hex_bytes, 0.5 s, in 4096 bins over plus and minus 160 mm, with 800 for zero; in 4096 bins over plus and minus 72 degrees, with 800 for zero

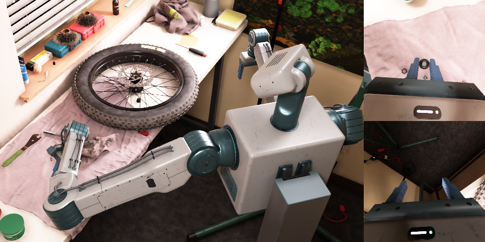R 374 1325 1697, -3 100 7, -95 -1 -30, 83. L -375 1376 1110, -38 88 -27, -67 -6 74, 24. Camera 1435, 4 69 72, 100 -5 0

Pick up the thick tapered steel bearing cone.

8239746576EC6C075C9AB5E9B192BE6BA68B7D4FFF
